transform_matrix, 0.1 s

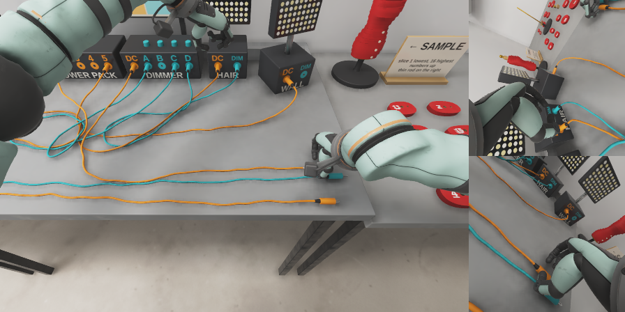R 522 -176 813, 0 0 -100, 100 -2 0, 10, tips 14 23 90, 15 55 92, 5 36 62. L 758 48 943, 33 9 -94, -25 97 0, 8, tips 15 -25 90, 15 -55 91, 5 -36 62. Base. Head 0 34. Camera 245 -1 1203, 61 0 -79, 0 -100 0
right matrix: 0.020 1.000 -0.001 0.522 1.000 -0.020 -0.001 -0.176 -0.001 -0.001 -1.000 0.813; gripper: 0.010; thumb: 0.014 0.023 0.090; index: 0.015 0.055 0.092; middle: 0.005 0.036 0.062
left matrix: -0.909 -0.253 0.331 0.758 -0.237 0.968 0.087 0.048 -0.343 0.000 -0.940 0.943; gripper: 0.008; thumb: 0.015 -0.025 0.090; index: 0.015 -0.055 0.091; middle: 0.005 -0.036 0.062
base: 0.000 0.000 0.000
head: -0.002 0.592

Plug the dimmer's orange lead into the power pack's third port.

right matrix: 0.019 1.000 0.002 0.522 1.000 -0.019 -0.001 -0.176 -0.001 0.002 -1.000 0.805; index: 0.014 0.056 0.092
left matrix: -0.909 -0.253 0.332 0.758 -0.237 0.968 0.086 0.048 -0.343 0.000 -0.939 0.943; index: 0.015 -0.054 0.091
head: -0.005 0.589
